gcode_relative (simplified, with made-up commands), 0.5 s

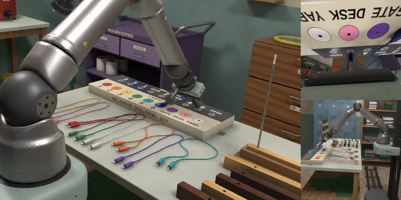R 743 45 71, 67 2 -74, -3 100 0, 11. Camera -323 -643 573, 70 60 -37, 67 -74 6

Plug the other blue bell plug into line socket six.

G91 G1 X0.6 Y0.3 Z13.8 A0.0 B0.0 C0.0 S0.0
